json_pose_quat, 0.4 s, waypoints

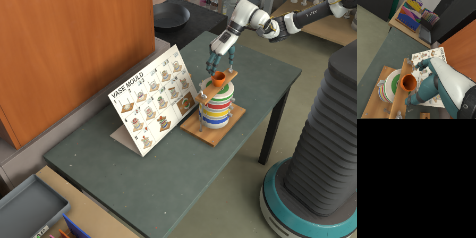R 480 -385 306, 0 -1 -100, 100 -1 0, 89, tips 15 -5 124, 24 99 126, 7 99 125, -10 40 66, -21 39 59. Base. Camera 1290 367 1148, -43 -54 -72, -79 62 0
{"arm": {"position": [0.480, -0.385, 0.306], "rotation": [0.004, 0.711, 0.704, -0.004], "gripper": 0.089, "thumb": [0.015, -0.005, 0.124], "index": [0.024, 0.099, 0.126], "middle": [0.007, 0.099, 0.125], "ring": [-0.010, 0.040, 0.066], "little": [-0.021, 0.039, 0.059]}, "base": [0.000, 0.000, 0.000]}

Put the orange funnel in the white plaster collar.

{"arm": {"position": [0.443, -0.357, 0.376], "rotation": [-0.004, 0.711, 0.703, -0.004], "gripper": 0.090, "thumb": [0.015, -0.006, 0.124], "middle": [0.006, 0.099, 0.125]}, "base": [0.000, 0.000, -0.001]}
